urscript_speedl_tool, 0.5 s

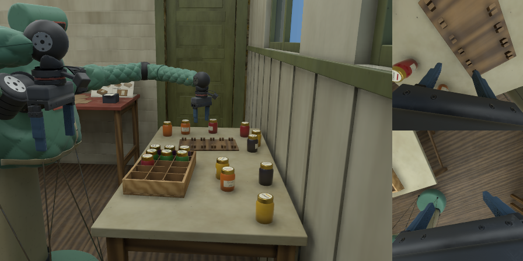R -313 212 727, 0 100 0, -14 0 -99, 110. L 30 407 1751, 0 100 -1, -73 0 -68, 70. Base. Camera 526, 0 26 97, 100 0 0

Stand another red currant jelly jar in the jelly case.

speedl(in_tool([0.000, -0.001, 0.000, 0.00, 0.00, 0.00]), a=5) # right
rq_move(0) # right
speedl(in_tool([-0.093, -0.216, 0.000, 0.00, 0.00, 0.00]), a=5) # left
rq_move(92) # left
set_base([0.000, 0.000, 0.000])
